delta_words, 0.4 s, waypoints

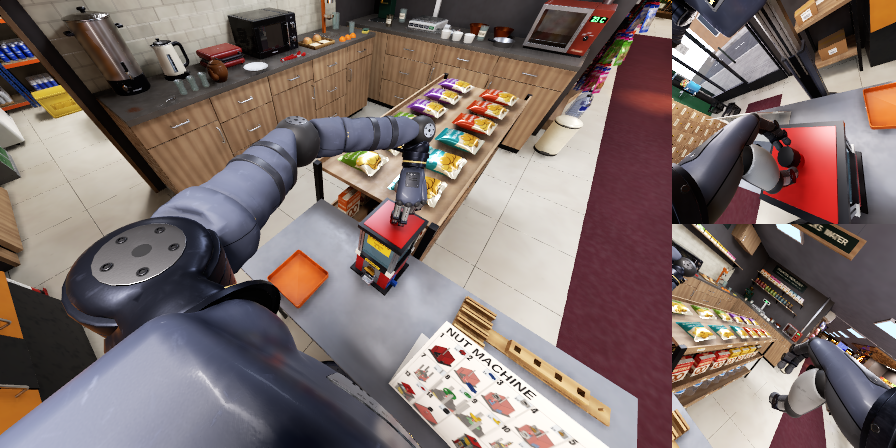R 547 264 -1, 15 82 55, 22 -57 79, 37, tips 15 20 124, 23 73 125, 6 73 126, -10 40 66, -21 39 60. L 176 491 419, 0 100 0, 15 0 99, 34, tips 15 -22 124, 24 -71 125, 6 -71 124, -10 -43 56, -22 -41 51. Base. Head 40 52. Camera 824, 0 79 61, 100 0 0

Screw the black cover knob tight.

R right 0t499500500i500500500m500500500r500500500l500500500 L left 1 ccw 43 open 8t500504501i500496501m500496500r500502509l501502508 B500500500
